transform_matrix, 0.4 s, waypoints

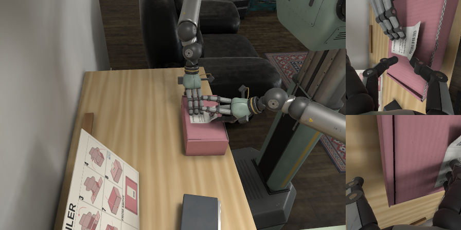R 407 -90 66, 4 35 -94, 2 94 35, 126, tips 0 -89 136, 23 89 137, 0 88 137, -23 89 137. L 349 57 133, 63 -42 -65, -70 6 -72, 22, tips 0 22 145, 23 -103 129, 0 -18 147, -23 -103 129. Base. Camera 683 700 852, -17 -68 -72, -98 21 3
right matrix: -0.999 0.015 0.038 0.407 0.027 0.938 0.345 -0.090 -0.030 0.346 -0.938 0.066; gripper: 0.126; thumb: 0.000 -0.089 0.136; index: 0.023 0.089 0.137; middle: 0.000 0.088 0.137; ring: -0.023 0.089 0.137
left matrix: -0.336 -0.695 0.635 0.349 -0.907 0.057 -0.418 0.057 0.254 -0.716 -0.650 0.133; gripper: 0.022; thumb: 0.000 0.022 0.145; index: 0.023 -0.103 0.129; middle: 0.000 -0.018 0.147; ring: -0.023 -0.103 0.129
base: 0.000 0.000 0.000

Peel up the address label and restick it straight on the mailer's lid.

right matrix: -0.998 0.045 0.035 0.409 0.053 0.961 0.272 -0.099 -0.021 0.274 -0.962 0.051; thumb: 0.000 -0.090 0.137; index: 0.023 0.066 0.147; middle: 0.000 0.072 0.145; ring: -0.023 0.070 0.146
left matrix: -0.336 -0.701 0.629 0.353 -0.907 0.061 -0.417 0.055 0.253 -0.711 -0.656 0.142; gripper: 0.005; thumb: 0.000 0.013 0.141
